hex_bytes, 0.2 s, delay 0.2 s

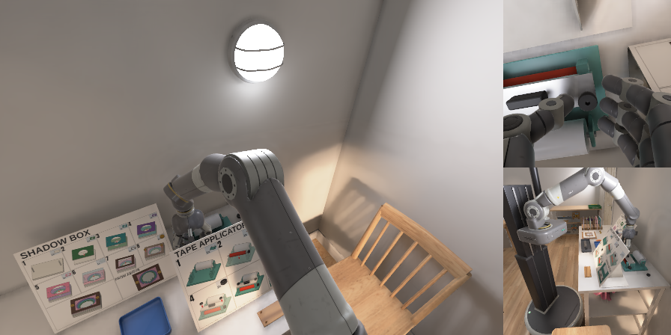R -226 837 556, 0 100 0, -97 0 -26, 32, tips 0 -29 176, 30 26 178, 0 26 178, -30 26 178. Base. Camera 937, 0 64 77, 100 0 0

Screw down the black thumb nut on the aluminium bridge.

8028068178107FD2D7CA2800800800800800800800800800800800800800800800
